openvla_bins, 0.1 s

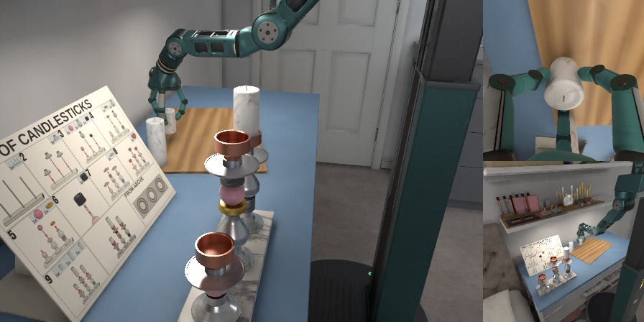R -230 -136 1259, -1 89 45, 83 25 -49, 42, tips 0 -29 152, 26 15 152, -26 15 152. Base. Camera 1285, 1 -89 -45

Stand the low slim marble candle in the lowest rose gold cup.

137 126 112 129 123 125 48 128 128 128 128 128 128 128 128 128 128 128 128
